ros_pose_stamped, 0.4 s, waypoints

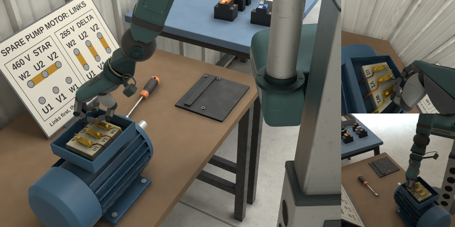R 57 569 204, -4 4 -100, 8 100 4, 0, tips 18 36 106, 20 56 109, 7 44 70. Base. Camera -720 336 868, 77 5 -64, 1 -100 -6
pose: {position: {x: 0.0568, y: 0.5687, z: 0.2045}, orientation: {x: -0.040, y: -0.999, z: -0.021, w: 0.022}}
gripper: {position: 0.0000}
thumb: {thumb_x: 0.0180, thumb_y: 0.0357, thumb_z: 0.1063}
index: {index_x: 0.0198, index_y: 0.0557, index_z: 0.1090}
middle: {middle_x: 0.0068, middle_y: 0.0438, middle_z: 0.0700}
base: {forward: 0.0000, left: 0.0000, turn_left: 0.000}

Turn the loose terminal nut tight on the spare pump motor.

pose: {position: {x: 0.0570, y: 0.5686, z: 0.2032}, orientation: {x: -0.041, y: -0.999, z: -0.020, w: 0.021}}
gripper: {position: 0.0044}
thumb: {thumb_x: 0.0181, thumb_y: 0.0326, thumb_z: 0.1057}
index: {index_x: 0.0200, index_y: 0.0601, index_z: 0.1089}
middle: {middle_x: 0.0068, middle_y: 0.0439, middle_z: 0.0693}
base: {forward: 0.0001, left: 0.0000, turn_left: 0.000}
